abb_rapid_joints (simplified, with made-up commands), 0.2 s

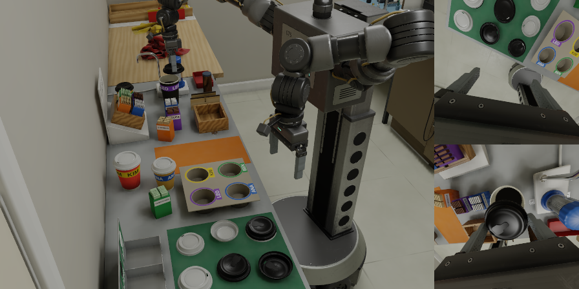R joints 128 69 -126 107 -81 18 -41, 439 -482 195, 3 14 -99, -22 -96 -14, 86. L joints -30 132 33 117 -69 29 145, 434 415 282, 0 0 -100, 0 -100 0, 110. Torso joints 714. Base. Camera 940 1158 955, -32 -76 -57, -91 41 -3
T_ROB_R: MoveAbsJ [128.2,68.9,-125.7,106.9,-80.5,18.1,-41.3], v10, fine, tool0;
T_ROB_R: g_MoveTo 85.9;
T_ROB_L: MoveAbsJ [-29.5,131.6,33.0,117.0,-68.8,29.2,144.9], v10, fine, tool0;
T_ROB_L: g_MoveTo 110.0;
Set_torso [713.6];
Set_base [0.0,0.0,0.0];

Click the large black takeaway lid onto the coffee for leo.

T_ROB_R: MoveAbsJ [129.8,68.5,-128.0,106.4,-80.0,18.4,-41.8], v50, fine, tool0;
T_ROB_R: g_MoveTo 84.0;
T_ROB_L: MoveAbsJ [-29.5,131.7,33.0,116.9,-68.9,29.3,144.9], v10, fine, tool0;
